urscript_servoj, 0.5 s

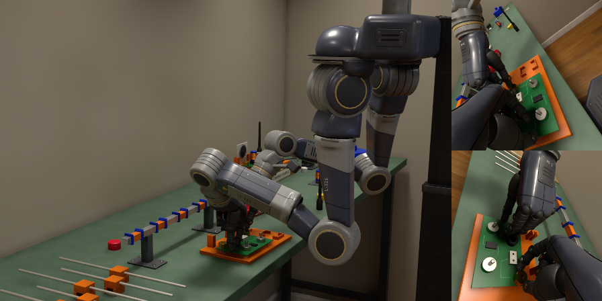R joints 42 22 -85 106 29 -70 -8, 373 26 39, 0 0 -100, 53 85 0, 0, tips 4 38 124, 27 58 125, 7 44 70, -10 41 63, -21 41 57. L joints 43 3 -36 107 42 -105 -77, 347 130 36, 1 -2 -100, -12 99 -2, 6, tips 15 -32 125, 15 -62 126, 6 -44 74, -10 -40 66, -21 -39 60. Torso joints 620. Base. Camera -312 1389 533, 47 -86 -19, -88 -48 1
servoj([0.7257, 0.3896, -1.4818, 1.8469, 0.4999, -1.2196, -0.1476]) # right
rq_move(255) # right
set_thumb([0.004, 0.038, 0.124]) # right
set_index([0.027, 0.058, 0.125]) # right
set_middle([0.007, 0.044, 0.070]) # right
set_ring([-0.010, 0.041, 0.063]) # right
set_little([-0.021, 0.041, 0.057]) # right
servoj([0.7503, 0.0593, -0.6333, 1.8679, 0.7306, -1.8292, -1.3478]) # left
rq_move(240) # left
set_thumb([0.015, -0.032, 0.125]) # left
set_index([0.015, -0.062, 0.126]) # left
set_middle([0.006, -0.044, 0.074]) # left
set_ring([-0.010, -0.040, 0.066]) # left
set_little([-0.021, -0.039, 0.060]) # left
set_torso([0.620])
set_base([0.000, 0.000, 0.0000])

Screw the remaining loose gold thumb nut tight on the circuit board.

servoj([0.7197, 0.3930, -1.4788, 1.8469, 0.5066, -1.2249, -0.1460]) # right
set_thumb([0.018, 0.046, 0.120]) # right
set_index([0.019, 0.048, 0.120]) # right
servoj([0.7453, 0.0466, -0.6404, 1.8420, 0.6949, -1.8018, -1.3624]) # left
rq_move(255) # left
set_thumb([0.020, -0.050, 0.119]) # left
set_index([0.015, -0.061, 0.126]) # left
set_ring([-0.010, -0.040, 0.067]) # left
set_little([-0.021, -0.039, 0.059]) # left
set_torso([0.619])
set_base([0.000, 0.000, -0.0003])
